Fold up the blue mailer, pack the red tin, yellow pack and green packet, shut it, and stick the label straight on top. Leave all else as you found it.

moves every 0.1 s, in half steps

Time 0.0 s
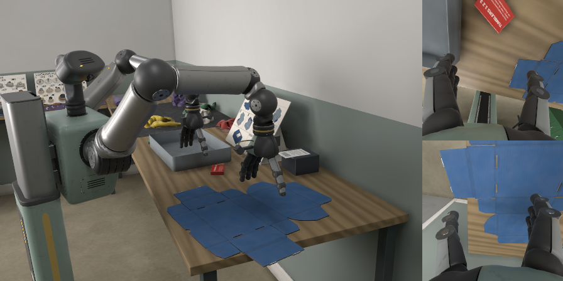C517 R532612512500600500445500583126t500425645i523574647m500574647r477574647e464530481 L478619623500600499555499416126t500576645i523426647m500426647r477426647e411534658

R498498500 L498498500
R498496500 L498496500
R496488502e504492502 L496490502e502492498
R496480502e504482502 L496480502e502482500
R496470502e504472502 L496470502e504474498
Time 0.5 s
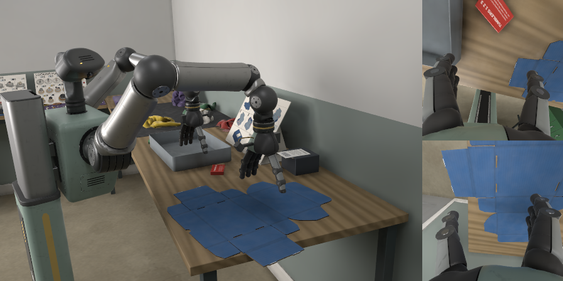C517 R532609513500600500445500583126t500425645i523574647m500574647r477574647e464528481 L478616623500600499555500416126t500576645i523426647m500426647r477426647e410532657

R496464500e504466502 L498464500e504466498
R498456500e504460502 L498458500e502460496
R498450500e501456506 L498450500e500456496
R496444502e501454508 L496446502e501456494
R496450502e501458506 L496452502e500458496
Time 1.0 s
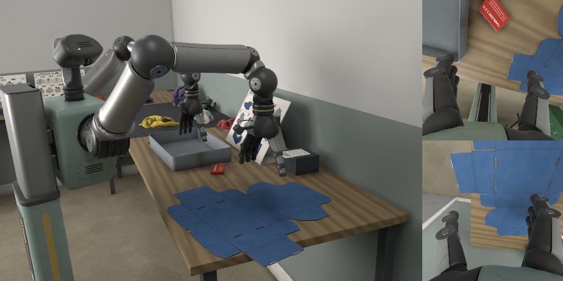C517 R532596513500600500445500583126t500425645i523574647m500574647r477574647e463517481 L478603623500600500555500416126t500576645i523426647m500426647r477426647e410520657

R498456500e504460504 L498458500e502462498
R498460500e504460502 L498460500e504462498
R498456500e504458502 L498456500e504460498
R496456500e504458502 L496456502e502460498
R496458502e504460502 L496460502e502460498
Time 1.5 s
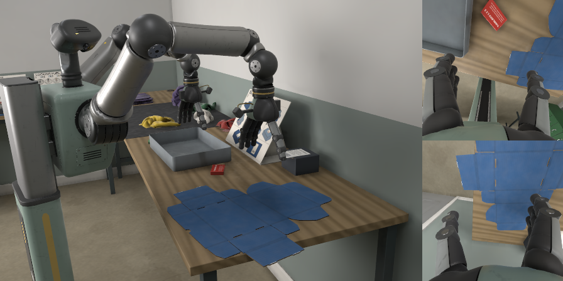C517 R532585512500600500445500583126t500425645i523574647m500574647r477574647e463505481 L478592623500600499555500416126t500576645i523426647m500426647r477426647e410509657

R496456502e504460502 L496458502e502460498
R498458502e504460502 L496458500e504462498
R498456500e504458504 L498456500e502460496
R496458500e504460502 L498458500e502460496
R496458500e504460500 L496460502e504460498
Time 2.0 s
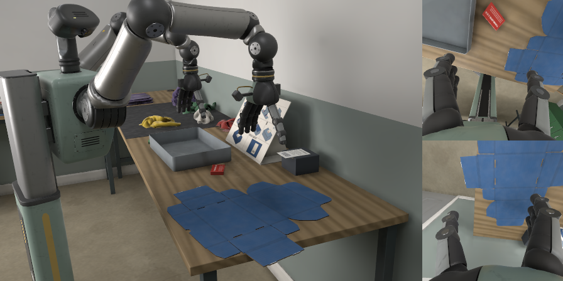C517 R532574512500600500445500583126t500425645i523574647m500574647r477574647e463494481 L478581623500600499555500416126t500576645i523426647m500426647r477426647e410497657

R496458502e506460503 L496460502e504460498
R498454502e504458504 L496456502e502460498
R496454502e504458504 L496454500e502460496
R496456500e504460502 L496456500e504460496
R496458500e506460503 L498458500e504462496
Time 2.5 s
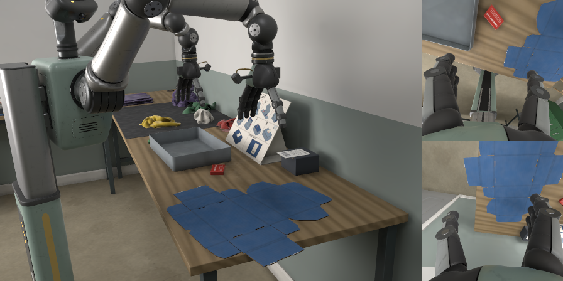C517 R532562512500600500445500583126t500425645i523574647m500574647r477574647e463483481 L478569623500600499555500416126t500576645i523426647m500426647r477426647e410486657

R498456500e504458504 L498458500e504460498
R498456502e504458504 L496458502e502460498
R496456502e504460502 L496458502e502460498
R496458502e504460502 L496458502e504460498
R496458500e504460502 L496458500e504460496
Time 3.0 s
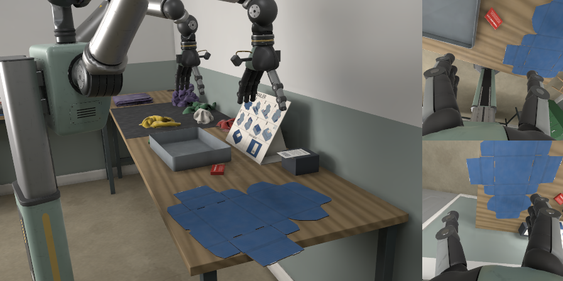C517 R532551513500600500445500583126t500425645i523574647m500574647r477574647e463471481 L478558623500600499555500416126t500576645i523426647m500426647r477426647e410475657

R496460500e506462503 L496460500e504462498
R496466500e506464499 L498466502e506466501
R496476502e506474501 L498478502e506474501
R496486502e506486503 L496486502e504486498
hold
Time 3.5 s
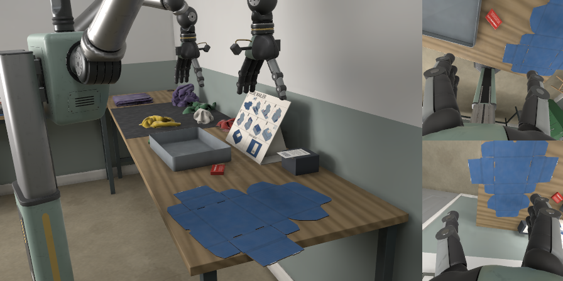C517 R532545512500600500445500583126t500425645i523574647m500574647r477574647e464463481 L478552623500600499555500416126t500576645i523426647m500426647r477426647e411467658

hold
hold
B499497500
B497490499
L498498498 B494482498
B491474498
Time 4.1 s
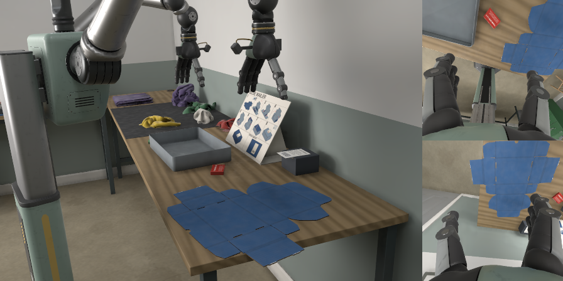C517 R533545509500600500445500583126t500425645i523574647m500574647r477574647e464463476 L479552620500600499554499416126t500576645i523426647m500426647r477426647e412467653

B489467497
B487459496
B485453496
B483449496
B482445496
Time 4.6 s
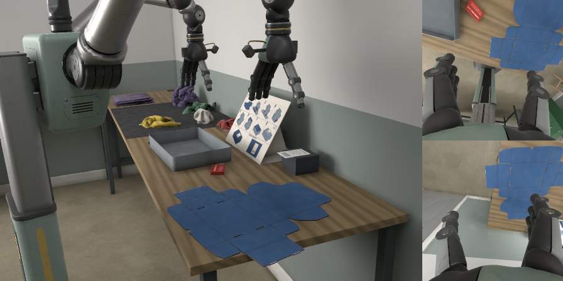C517 R539545483500600500446500584126t500425645i523574647m500574647r477574647e469463452 L486552594500600499553499415126t500576645i523426647m500426647r477426647e420467629

B481444495
R496496502 B480441495
B480440495
B481440495
B481443495
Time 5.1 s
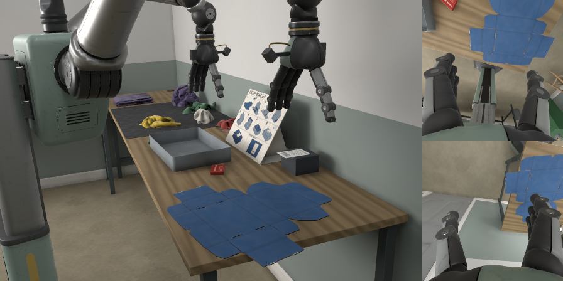C517 R545545447500600500448500585126t500425645i523574647m500574647r477574647e476463417 L495552559500600499552500414126t500576645i523426647m500426647r477426647e429467596

R498498502 B482446495
B484450495
B485455496
B487461497
B489467497
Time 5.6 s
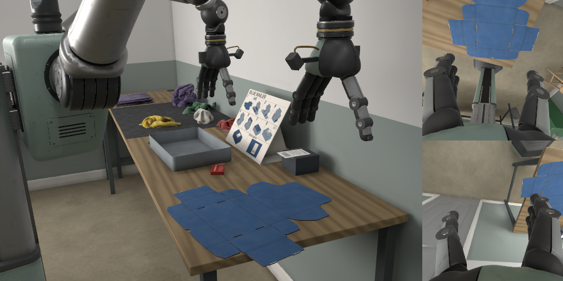C517 R551545417500600500449500586126t500425645i523574647m500574647r477574647e481463389 L502552530500600500550500414126t500576645i523426647m500426647r477426647e436467569

B492475498
B494483498
B497490499
hold
hold
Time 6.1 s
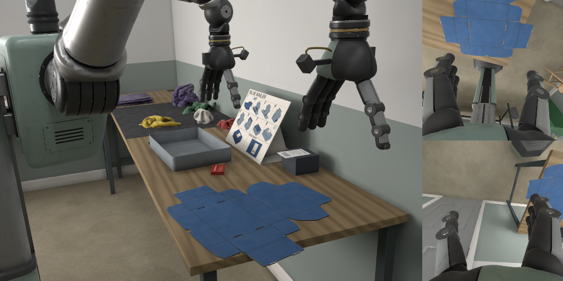C517 R552545408500600500449500586126t500425645i523574647m500574647r477574647e482463380 L505552521500600500550500413126t500576645i523426647m500426647r477426647e439467560

hold
hold
hold
hold
Rt500495498i500505498m500505498r500505498
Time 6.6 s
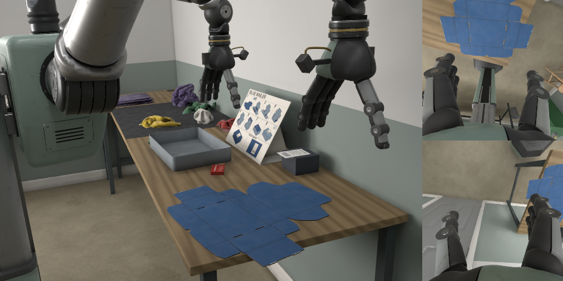C517 R552545408500600500450500586126t500425645i523574647m500574647r477574647e482463380 L505552521500600500550500413126t500576645i523426647m500426647r477426647e439467560

Rt500486491i500515492m500515492r500515492
Rt500478484i500523486m500523486r500523486
Rt500476481i500523484m500523484r500523484
Ri500517488m500517488r500517488
R496498500
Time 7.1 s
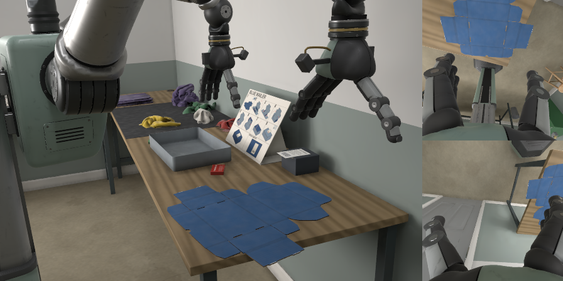C517 R552545408500600500449500586126t500402629i523598632m500598632r477598632e482463380 L505552522500600499550500413126t500576645i523426647m500426647r477426647e439467560

Rt500495496i500504497m500504497r500504497
hold
Li500501499m500501499r500501499
Li500507502m500507502r500507502
Li500517505m500517505r500517505
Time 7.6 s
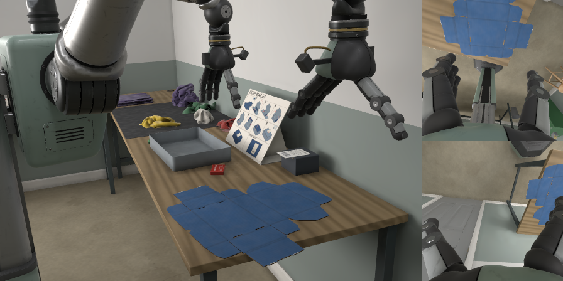C517 R552545408500600500449500586126t500397625i523602629m500602629r477602629e482463380 L505552521500600499550500413126t500576645i523429647m500429647r477429647e439467560

Li500517504m500517504r500517504
Li500517504m500517504r500517504
Li500517502m500517502r500517502
Li500517501m500517501r500517501
Li500517501m500517501r500517501
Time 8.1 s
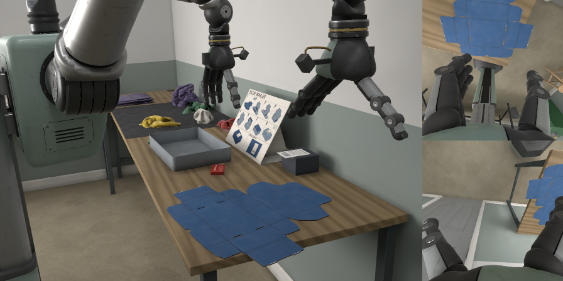C517 R552545408500600500449500586126t500397625i523602629m500602629r477602629e482463380 L505552521500600499550500413102t500576645i523456652m500456652r477456652e439467560

Li500517500m500517500r500517500
Li500517499m500517499r500517499
Li500517498m500517498r500517498
Li500517497m500517497r500517497
Lt500501500i500517496m500517496r500517496
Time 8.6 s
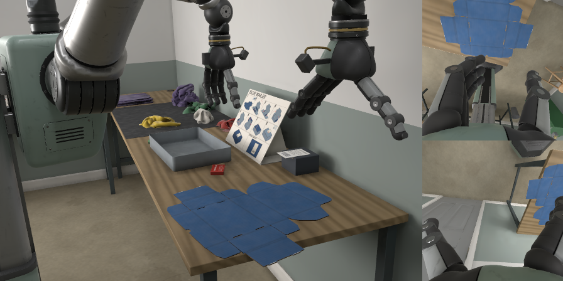C517 R552545408500600500449500586126t500397625i523602629m500602629r477602629e482463380 L505552521500600499550500413078t500576645i523480650m500480650r477480650e439467560

Li500515495m500515495r500515495
Lt500502500i500511496m500511496r500511496
L494498503
Lt500500499
L494498501t500498500
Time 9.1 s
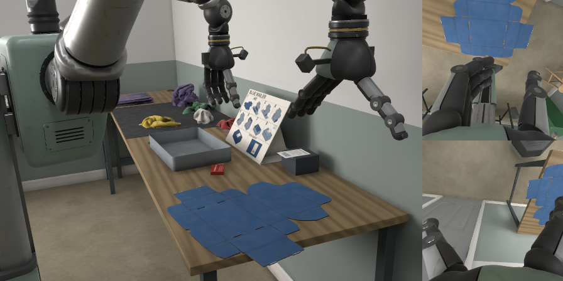C517 R552545408500600500449500586126t500397625i523602629m500602629r477602629e482463380 L504552522500600499550500413066t500578645i523493646m500493646r477493646e439467560

Lt500499500
hold
Lt500501500
Rt500505504i500496502m500496502r500496502 L486518500500488498500
Rt500508507i500492505m500492505r500492505 L466556500499466494500t500501500
Rt500511509i500489506m500489506r500489506 L449588502497448490500
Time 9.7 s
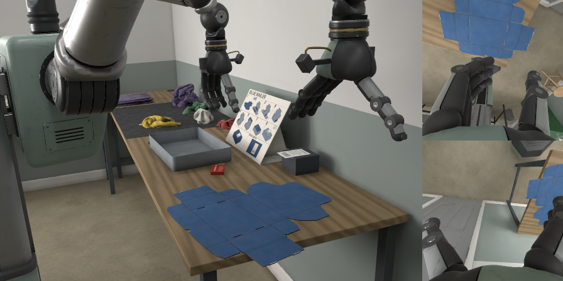C517 R552545408500600500449500586126t500400628i523598631m500598631r477598631e482463380 L501557521502600500560499420066t500578644i523494646m500494646r477494646e439470565

Rt500512510i500489507m500489507r500489507 L443598502497442488500
Rt500513510i500489508m500489508r500489508 L444598500497442488500t500499500
Rt500513509i500488508m500488508r500488508 L446596498497442490500
Rt500513508i500488508m500488508r500488508 L446596496497440490500e517556526
Rt500513507i500488507m500488507r500488507 L446596496497442490500e520552514
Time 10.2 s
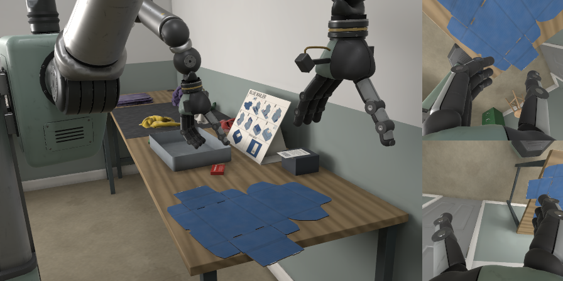C517 R552545408500600500449500586126t500416640i523582642m500582642r477582642e482463380 L487585521512599501592489464066t500577645i523494646m500494646r477494646e442486579

Rt500512505i500488505m500488505r500488505 L444596498497442490500t500501500
Rt500510503i500488503m500488503r500488503 L444598500497440488500
Ri500489501m500489501r500489501 L446598500497440488500
Ri500490500m500490500r500490500 L446596498497442490500t500499500
Rt500502500i500490500m500490500r500490500 L444598498497442490500e542576469
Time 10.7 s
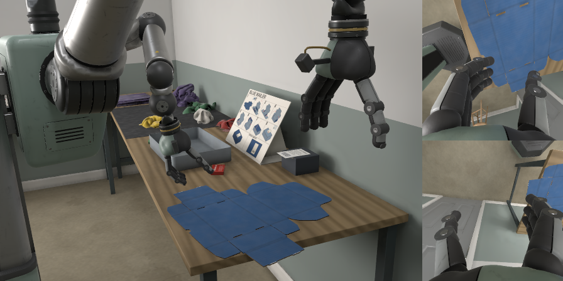C517 R552545408500600500449500586118t500429645i523564647m500564647r477564647e482463380 L473612521520598507596479518067t500578645i523494646m500494646r477494646e450504577

Rt500504500i500490500m500490500r500490500 L448594498497442488500e538576464
Rt500508500i500489500m500489500r500489500 L456576497497454490500t500501500
Rt500510500i500489500m500489500r500489500 L474538499498476496500
Rt500511500i500496500m500496500r500496500 Lt500501500
Rt500510500i500496500m500496500r500496500 L498498502t500499500
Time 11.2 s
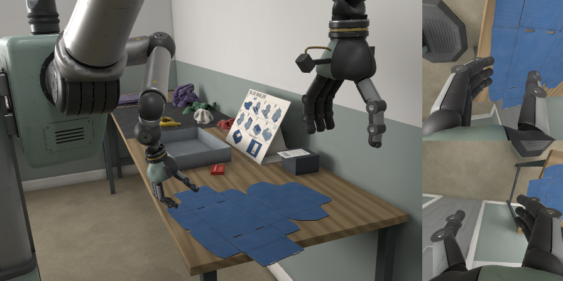C517 R552545408500600500449500586094t500439646i523550647m500550647r477550647e482463381 L465627520522597513584474548067t500578644i523494646m500494646r477494646e457517571

Rt500510499 Lt500498500
Rt500506500i500500499m500500499r500500499
Rt500505500i500495500m500495500r500495500 Lt500500499
R494496501t500499500i500499500m500499500r500499500 L500498500t500502500
Rt500502499
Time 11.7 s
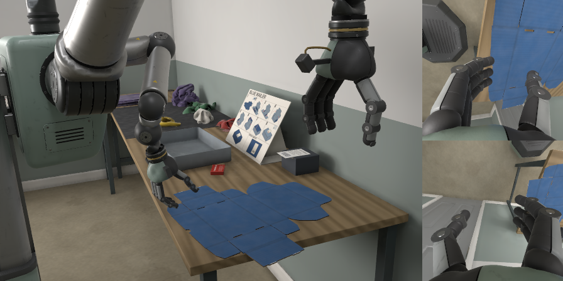C517 R552545408500600500449500586082t500447646i523547647m500547647r477547647e482463380 L465627520522597513584475548065t500577644i523494646m500494646r477494646e457517571

Rt500505500i500498500m500498500r500498500 Lt500501500
Rt500514500i500494500m500494500r500494500 Lt500499500
Rt500502500i500501500m500501500r500501500
hold
R496500500 Lt500501500
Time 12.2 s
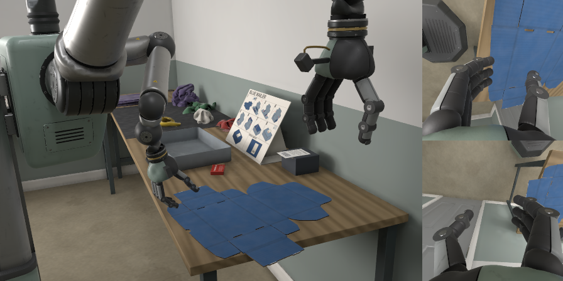C517 R552545408500600500449500586075t500453645i523546647m500546647r477546647e482463380 L465627520522597513584475548066t500577645i523494646m500494646r477494646e456517571

R496502498502502500500
R497504494504504498500
R499506488504504498500 Lt500498500
R500510484506506499500
R500516484508510499500 Lt500499500
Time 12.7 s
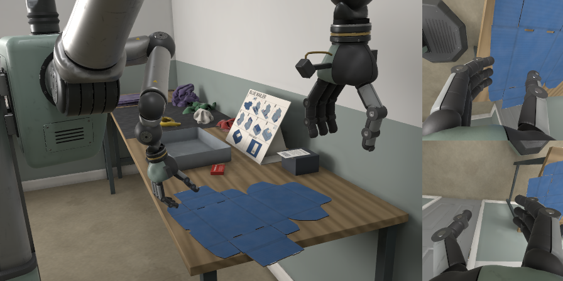C517 R552547406500600504452497588079t500451645i523548647m500548647r477548647e481466377 L465627520522597513584475548065t500577645i523494646m500494646r477494646e457517571

R500522482510510499500
R500528480512510499500 Lt500502500
R500534480514512500500
R500540484516514500500
R499546488518514500500 Lt500499500
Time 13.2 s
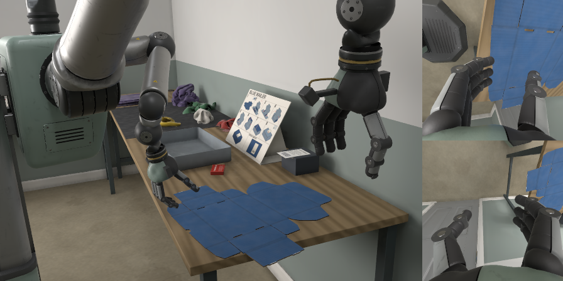C517 R554556401501599516463485592079t500451645i523548647m500548647r477548647e480476366 L465627520522597513584475548067t500578644i523494646m500494646r477494646e456517571

R500554496518514502500
R502560504520514502500e509574459
R501566512520514502500e511584461 Lt500501500
R501570524522512505500e514588469
R500576538521510507500e519592478 Lt500501500
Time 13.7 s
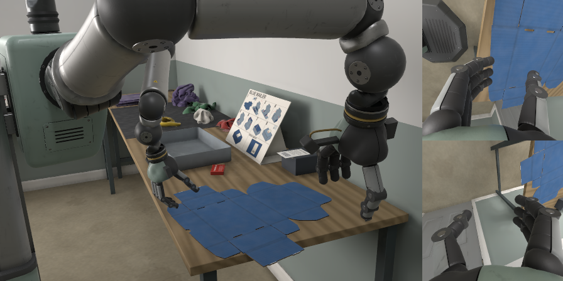C517 R555573403502594535475467591079t500451645i523548647m500548647r477548647e482497356 L465627520522597513584475548066t500578645i523494646m500494646r477494646e456517571

R500576552521510507500e522592486 Lt500499500
R495584564521510510500e527598495 Lt500498500
R488592573520510516500e534602506
R478600584518510522500 Lt500500499
R472598599513508524500e543602531 L498500500t500502499
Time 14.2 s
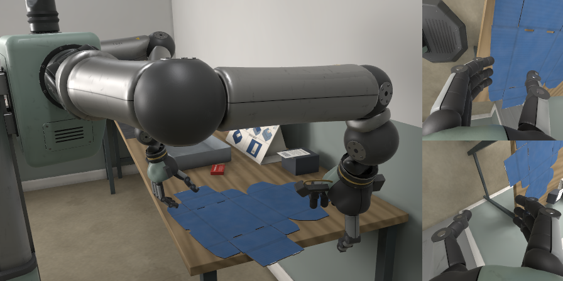C517 R553597422493585552490447584079t500451645i523548647m500548647r477548647e490523356 L465627520522597513584475548065t500576645i523494646m500494646r477494646e456517572

R467592613511504523500e549600544
R465580627509500523500e554590559
R458574638505496523500e554578571
R453560642502492518500e555566579
R447552645500488516500e556556589
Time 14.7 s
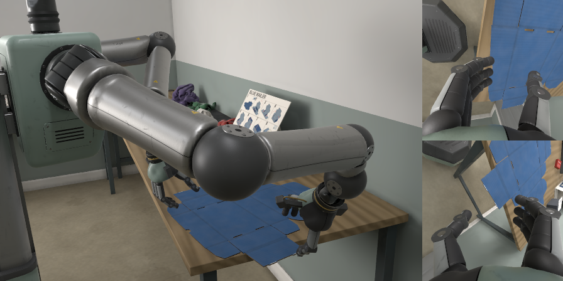C517 R543620457474578557501441581079t500451645i523548647m500548647r477548647e504546372 L465627520522597513584475548067t500579644i523494646m500494646r477494646e457517571

R443540642496486514500e555542597
R442530640493484509500e552532605
R441524630489484505500e548522608
R439518624488482503500e545510616
R443512612486480498500e539496615
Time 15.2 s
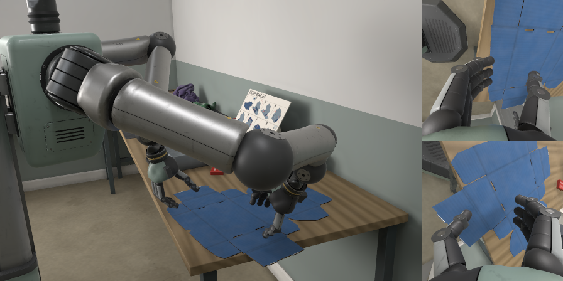C517 R528629493459579546494447584079t500451645i523548647m500548647r477548647e517553400 L465627520522597513584475548067t500579644i523494646m500494646r477494646e457517571

R446510600485480492500e533486613
R452506587483482488500e526480610
R457502578483482486500e520470609
R466500567484484484500e514464604
R473498555482486480500e509460600
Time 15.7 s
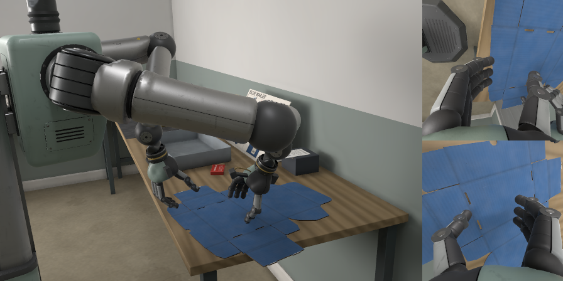C517 R516631516461588526474462589079t500451645i523548647m500548647r477548647e524547429 L465627520522597513584475548067t500579644i523494646m500494646r477494646e457517571

R480496548484486478500e502460591
R487496543484488478500e494458584
R494494534486490478500e493458580
R501492528489490477500e490462569
R505490525489492477500e486462565
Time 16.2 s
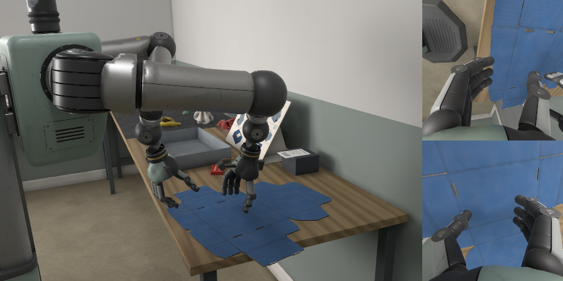C517 R514630527478597510458482589079t500451645i523548647m500548647r477548647e523535451 L465627520522597513584475548067t500579644i523494646m500494646r477494646e457517571

R508490521490492479500e485464559
R508488519492494481500e484468549
R509490513494496483500e487472543
R509490511494496485500
R507492509495496487500
